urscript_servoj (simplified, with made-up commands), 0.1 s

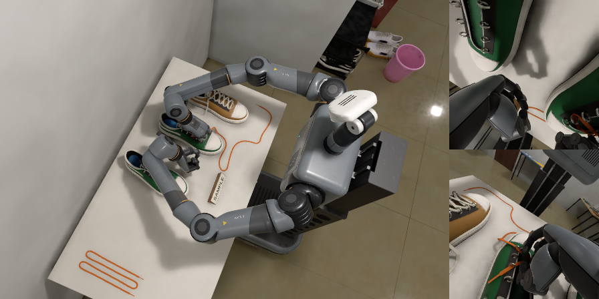R joints 72 22 -75 50 -77 104 49, 504 -21 82, 4 -9 -100, -99 9 -4, 4, tips 17 32 107, 25 61 109, 6 44 75, -13 41 67. L joints 55 46 -63 72 -78 102 -75, 457 83 87, -60 -69 -42, 17 -62 77, 0, tips 18 -39 108, 24 -52 110, 6 -43 75, -13 -40 67. Torso joints 658. Base. Camera 324 526 1452, 3 -35 -93, -92 -38 11
right: servoj([1.2620, 0.3912, -1.3071, 0.8792, -1.3441, 1.8159, 0.8475])
right: rq_move(245)
right: set_thumb([0.017, 0.032, 0.107])
right: set_index([0.025, 0.061, 0.109])
right: set_middle([0.006, 0.044, 0.075])
right: set_ring([-0.013, 0.041, 0.067])
left: servoj([0.9621, 0.7952, -1.1007, 1.2507, -1.3635, 1.7718, -1.3097])
left: rq_move(255)
left: set_thumb([0.018, -0.039, 0.108])
left: set_index([0.024, -0.052, 0.110])
left: set_middle([0.006, -0.043, 0.075])
left: set_ring([-0.013, -0.040, 0.067])
set_torso([0.658])
set_base([0.000, 0.000, 0.0000])

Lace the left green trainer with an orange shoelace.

right: servoj([1.2670, 0.3997, -1.3012, 0.8890, -1.3386, 1.8221, 0.8509])
right: rq_move(243)
right: set_index([0.025, 0.060, 0.109])
right: set_middle([0.006, 0.044, 0.074])
right: set_ring([-0.013, 0.040, 0.066])
left: set_thumb([0.018, -0.041, 0.106])
left: set_index([0.024, -0.049, 0.107])
left: set_middle([0.006, -0.043, 0.073])
left: set_ring([-0.013, -0.040, 0.065])
